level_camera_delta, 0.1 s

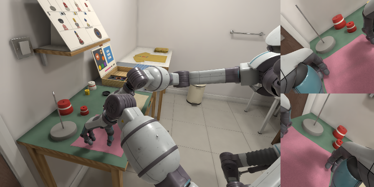R -117 513 670, 2 100 0, -98 2 22, 60, tips 21 18 153, 30 98 155, 6 98 155. L -161 514 476, 2 100 0, 97 -2 -23, 60, tips 22 -17 153, 30 -98 155, 6 -98 155. Base. Camera 1359, 2 49 87, 100 -3 0

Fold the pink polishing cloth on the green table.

R491513502500500501501t500500500i500501500m500500500 L492513503500500500501t500500500i500500500m500501500 B500500500
